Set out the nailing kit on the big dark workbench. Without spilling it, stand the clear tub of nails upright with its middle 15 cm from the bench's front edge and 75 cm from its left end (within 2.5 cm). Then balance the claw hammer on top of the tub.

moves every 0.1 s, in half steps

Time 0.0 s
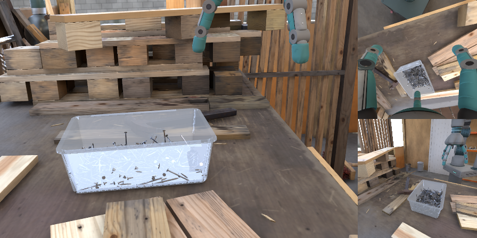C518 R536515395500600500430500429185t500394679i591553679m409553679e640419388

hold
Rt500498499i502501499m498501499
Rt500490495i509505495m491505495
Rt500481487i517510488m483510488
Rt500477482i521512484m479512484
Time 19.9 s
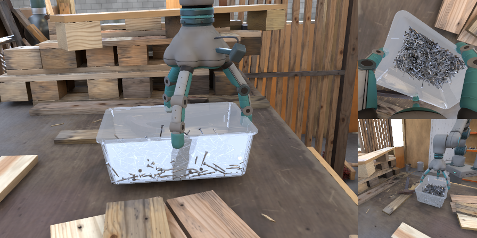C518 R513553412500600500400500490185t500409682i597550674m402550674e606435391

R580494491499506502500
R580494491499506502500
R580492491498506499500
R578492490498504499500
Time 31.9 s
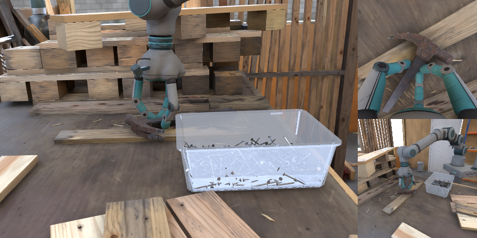C518 R487570467493600497446499584021t500470678i509512672m490512672e580469418

R501494498i497481493
R501478498t500528486i498481494m503482494
R501456498m502481494
R502430494t500529485i499481494m501482494
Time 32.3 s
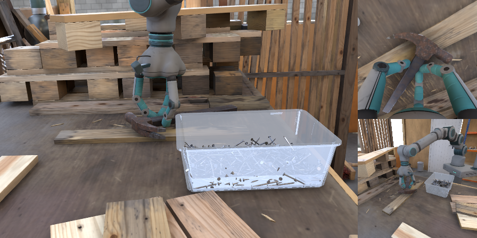C518 R488567467493600498446499584021t500469679i510511673m491511673e581467417

R507412485t500527486i486487488m513487488
R512406474
R514410473
R514426475
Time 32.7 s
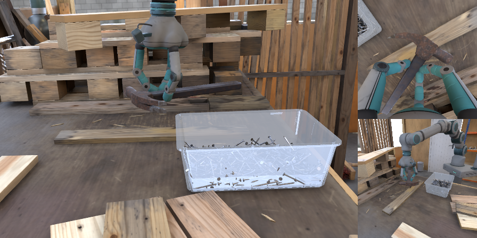C518 R490549462493600498446498584020t500470679i508512672m492512672e587456413

R510446482i489485489
R505470491
Rm511485489
R500496500
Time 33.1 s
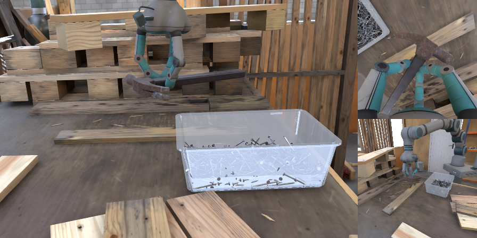C518 R491542460493600498446498584020t500470679i508512672m492512672e589452412

hold
hold
hold
hold
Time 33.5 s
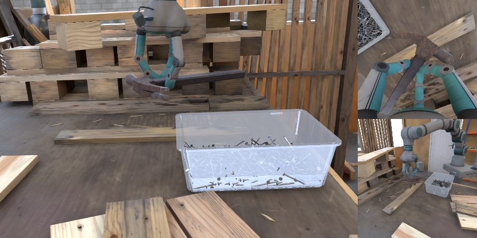C518 R491542460493600498446498584020t500470679i508512672m492512672e589452412

hold
Rt500527486i490484489m510485490
hold
hold
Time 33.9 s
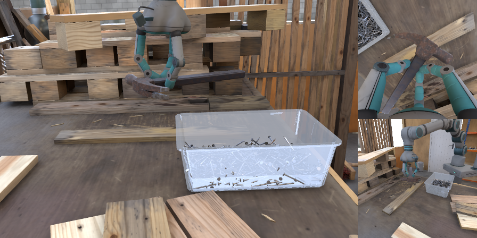C518 R491542460493600498446498584020t500470679i508512672m492512672e589452412

hold
hold
hold
hold
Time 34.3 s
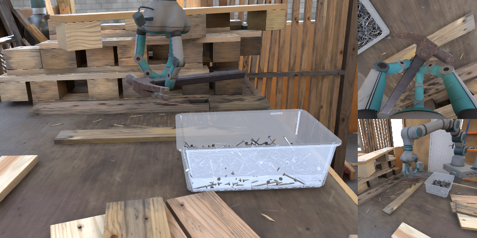C518 R491542460493600498446498584020t500470679i508512672m492512672e589452412

hold
hold
Ri490483490m509484490
hold
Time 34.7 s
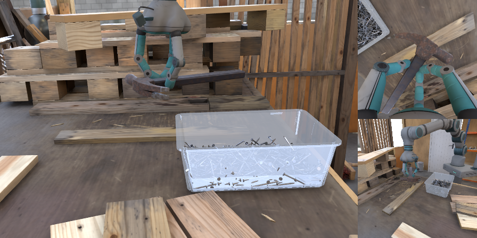C518 R491542460493600498446498584020t500469679i508512672m492512672e589452412

hold
hold
hold
hold
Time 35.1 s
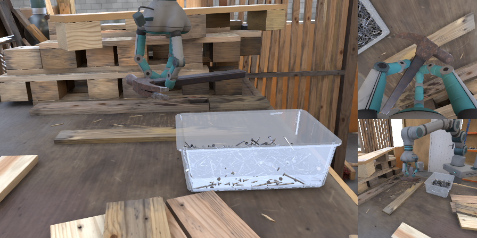C518 R491542460493600498446498584020t500469679i508512672m492511672e589452412

hold
hold
Rt500528486i492483490
hold
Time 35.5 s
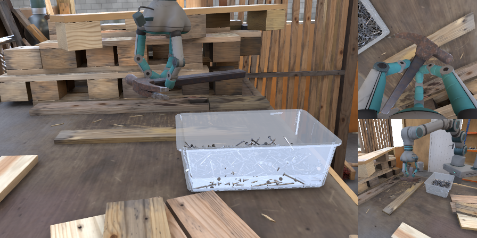C518 R491542460493600498446498584020t500469679i508512672m492511672e589452412

hold
hold
R514494481498492499500
R526494462499482498500
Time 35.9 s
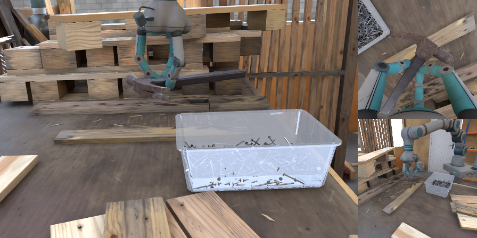C518 R492542459493600497444499583020t500469679i508512672m492511672e590451411

R535492446501472498500
R542494437499468498500m508484491
R544492430499464498500
R547494427499462498500
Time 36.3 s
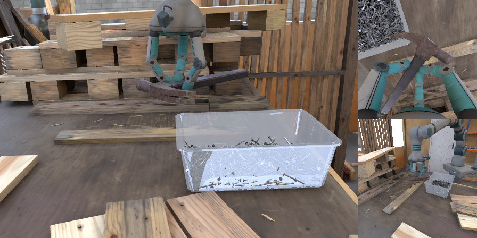C518 R501542445495600496426499568020t500469679i507511672m491511672e598442405

R548494425499462498500
R549494427499464496500
R549492427499464496500
R549492427497462495500
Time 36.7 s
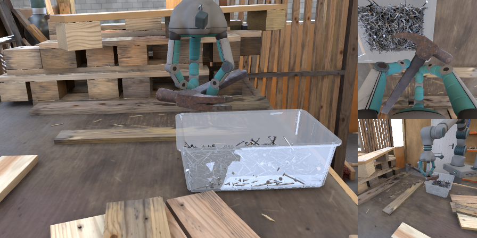C518 R512542429498600496410500544020t500469679i508511672m492511672e608434398

R547494428497462495500t500528485i493482490
R547494428499464498500
R547494427499464498500
R547494427499464496500
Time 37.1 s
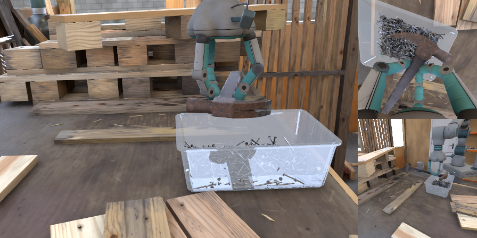C518 R523541413501600495402502517020t500469679i508511672m492511672e617428392

R546502430497466495500
R541512439497472497500
R527526460499484498500
R513536479i493482491m507484492
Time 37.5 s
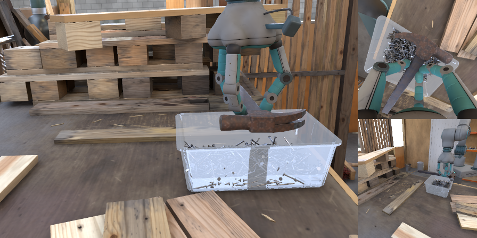C518 R531544401504600495400504497020t500469679i508511672m492511672e623426388

R504534493
R502522499
R500506500
hold
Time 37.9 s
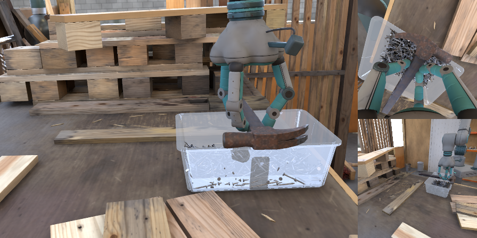C518 R532551399505600495400504497020t500469679i508511672m492511672e621427388

hold
hold
hold
hold
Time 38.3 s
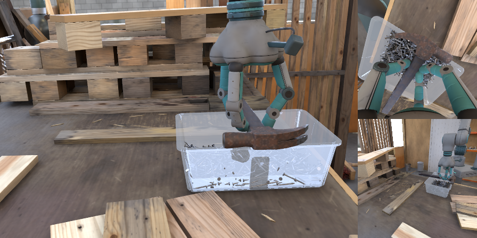C518 R532551399505600495400505497020t500469679i508511672m492511672e621427388

R500502500t500518492i496489495m505492496
Rt500503499i499498499m501498499
Rt500498500i501501500m498501500
Rt500496500i503502500m497502500
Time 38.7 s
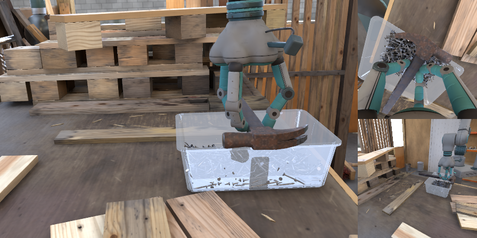C518 R532551399505600495400505497022t500467680i508512673m491512672e621428388

Rt500493499i512505502m489505502
Rt500487499i525509505m476509505
Rt500492499i524508505m477508505
Rt500498500i516505504m484505504
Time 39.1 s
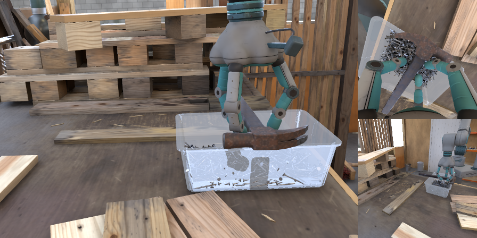C518 R532551399505600495400505497056t500456679i528519677m472519676e620428388

hold
Ri505501502m497500502
R500492500i505501502m498500501
R500470500i506501501
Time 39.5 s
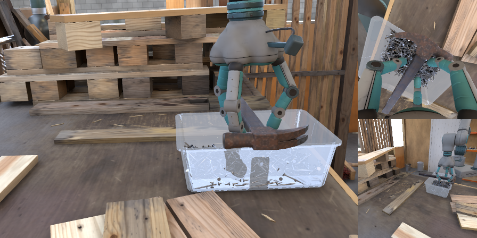C518 R532550400505600495400505497063t500458679i534521679m464521679e621427388

R500446500i504500501
R500424500i501500500
R500410500i499500500
R500406500
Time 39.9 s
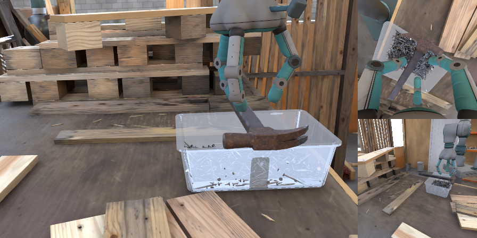C518 R532535399504600495400504497065t500458679i538521679m464521679e627424388

R500414500
R500428500
R500450500
R500476500
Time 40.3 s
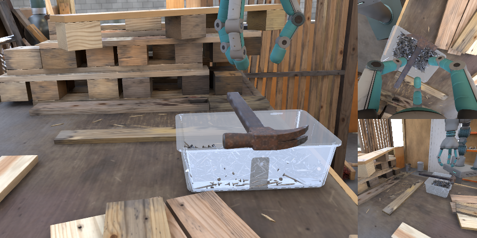C518 R532520399504600495400504497065t500458679i537521679m464521679e632422388

R500494500
hold
hold
hold
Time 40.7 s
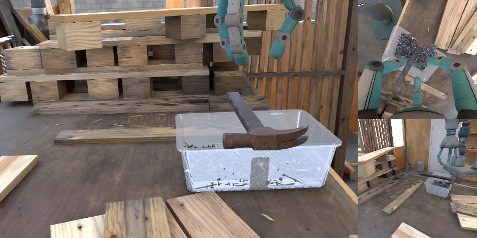C518 R532518399505600495400504497065t500458679i537521679m464521679e632422388

hold
hold
hold
hold
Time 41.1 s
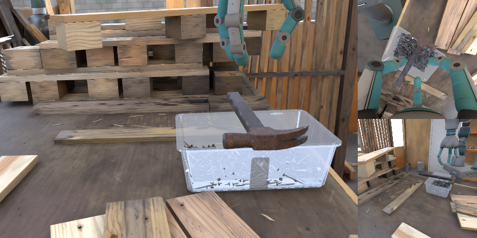C518 R532518399505600495400505497065t500458679i537521679m464521679e632422388

hold
hold
hold
hold
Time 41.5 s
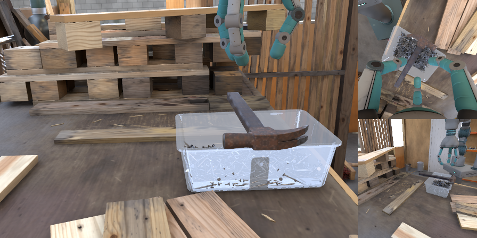C518 R532519399505600495400505497065t500458679i537521679m464521679e632422388

hold
hold
hold
hold
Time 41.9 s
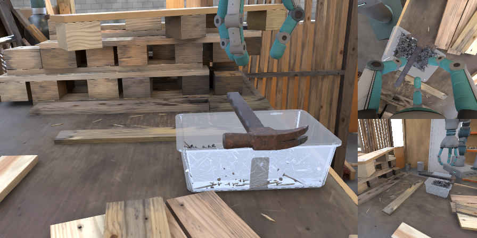C518 R532519399505600495400505497065t500458679i537521679m464521679e632422388

hold
hold
hold
hold
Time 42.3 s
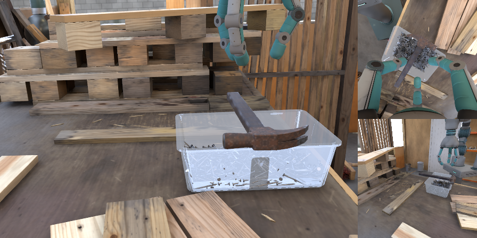C518 R532519399505600495400505497065t500458679i537521679m464521679e632422388

hold
hold
hold
hold
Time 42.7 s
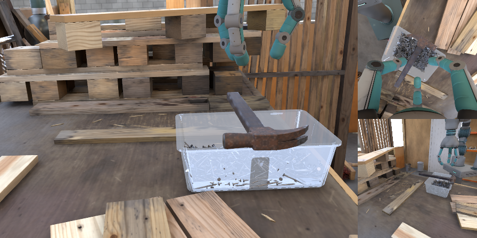C518 R532519399505600495400505497065t500458679i537521679m464521679e632422388

hold
hold
hold
hold
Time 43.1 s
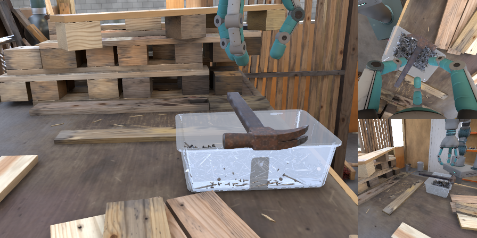C518 R532519399505600495400505497065t500458679i537521679m464521679e632422388

hold
hold
hold
hold
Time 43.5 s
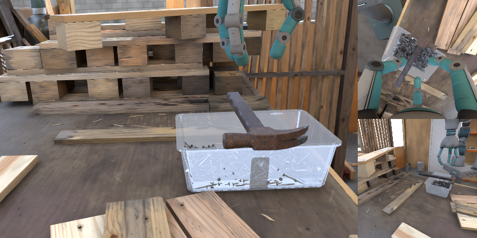C518 R532519399505600495400505497065t500458679i537521679m464521679e632422388

done
